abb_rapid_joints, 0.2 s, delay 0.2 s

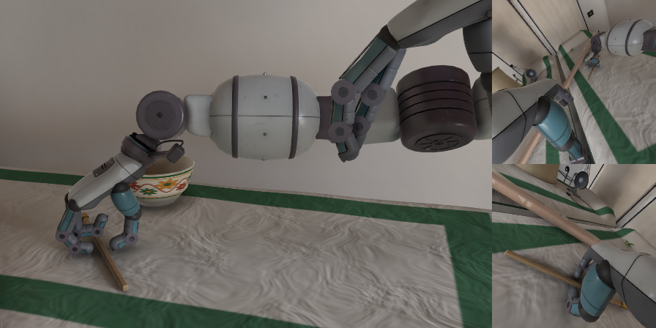R joints 128 -2 -56 17 67 -55 -23, 1155 18 -1, 3 -2 -100, 81 58 1, 12, tips 24 35 133, 26 81 134, 9 54 93. L joints 140 65 -61 133 78 -97 64, 660 231 267, 0 0 -100, -100 0 0, 119, tips 22 14 152, 30 -130 154, 6 -130 154. Torso joints 59. Camera 688 724 375, 28 -92 -27, -96 -29 0
T_ROB_R: MoveAbsJ [128.2,-2.4,-56.5,17.4,67.3,-55.1,-23.4], vmax, fine, tool0;
T_ROB_R: g_MoveTo 12.4;
T_ROB_R: Set_thumb [24.0,35.0,133.3];
T_ROB_R: Set_index [26.1,81.3,134.5];
T_ROB_R: Set_middle [8.7,54.3,92.8];
T_ROB_L: MoveAbsJ [139.6,64.8,-61.3,133.0,77.6,-97.2,63.8], vmax, fine, tool0;
T_ROB_L: g_MoveTo 119.0;
T_ROB_L: Set_thumb [21.5,13.6,151.9];
T_ROB_L: Set_index [29.9,-129.6,153.6];
T_ROB_L: Set_middle [5.8,-130.1,154.5];
Set_torso [59.3];

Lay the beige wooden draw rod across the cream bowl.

T_ROB_R: MoveAbsJ [128.4,-2.9,-56.8,16.0,68.1,-54.8,-24.2], vmax, fine, tool0;
T_ROB_R: g_MoveTo 6.5;
T_ROB_R: Set_thumb [24.0,39.8,133.2];
T_ROB_R: Set_index [26.1,77.2,135.3];
T_ROB_R: Set_middle [8.8,54.0,92.5];
T_ROB_L: MoveAbsJ [139.6,64.8,-61.4,133.0,77.5,-97.1,63.8], vmax, fine, tool0;
